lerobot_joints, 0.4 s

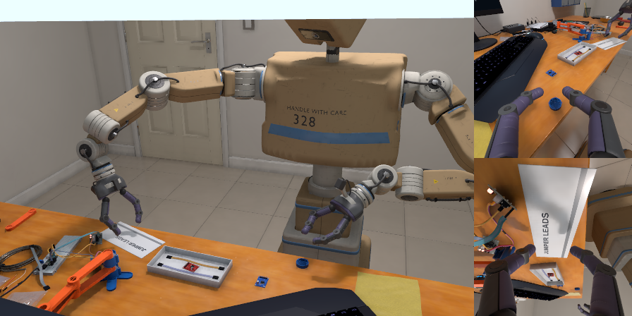R joints 102 52 -133 47 -55 52 -67, 454 -499 50, 13 42 -90, -96 28 0, 57, tips 0 -37 146, 0 36 147. L joints 42 37 -78 125 3 -46 141, 409 20 86, 64 -64 -42, -71 -71 0, 30, tips 0 23 146, 0 -23 147. Torso joints 399. Camera 1277 152 672, -86 -32 -40, -34 94 -4
{"right_j1.pos": 102.3, "right_j2.pos": 51.9, "right_j3.pos": -133.0, "right_j4.pos": 47.2, "right_j5.pos": -54.6, "right_j6.pos": 52.2, "right_j7.pos": -67.1, "right_grip.pos": 45, "right_thumb_x.pos": 0.0, "right_thumb_y.pos": -37.0, "right_thumb_z.pos": 146.0, "right_index_x.pos": 0.0, "right_index_y.pos": 36.1, "right_index_z.pos": 146.7, "left_j1.pos": 41.6, "left_j2.pos": 37.1, "left_j3.pos": -77.5, "left_j4.pos": 125.0, "left_j5.pos": 2.7, "left_j6.pos": -46.2, "left_j7.pos": 140.5, "left_grip.pos": 24, "left_thumb_x.pos": 0.0, "left_thumb_y.pos": 23.5, "left_thumb_z.pos": 146.1, "left_index_x.pos": 0.0, "left_index_y.pos": -23.3, "left_index_z.pos": 146.9, "t1.pos": 398.9}

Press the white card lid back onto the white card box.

{"right_j1.pos": 102.1, "right_j2.pos": 51.6, "right_j3.pos": -133.5, "right_j4.pos": 46.5, "right_j5.pos": -54.3, "right_j6.pos": 52.6, "right_j7.pos": -67.2, "right_grip.pos": 45, "right_thumb_x.pos": 0.0, "right_thumb_y.pos": -36.7, "right_thumb_z.pos": 146.0, "right_index_x.pos": 0.0, "right_index_y.pos": 36.3, "right_index_z.pos": 146.6, "left_j1.pos": 41.6, "left_j2.pos": 37.1, "left_j3.pos": -77.5, "left_j4.pos": 125.0, "left_j5.pos": 2.7, "left_j6.pos": -46.3, "left_j7.pos": 140.5, "left_grip.pos": 24, "left_thumb_x.pos": 0.0, "left_thumb_y.pos": 23.8, "left_thumb_z.pos": 146.5, "left_index_x.pos": 0.0, "left_index_y.pos": -23.1, "left_index_z.pos": 146.9, "t1.pos": 399.0}
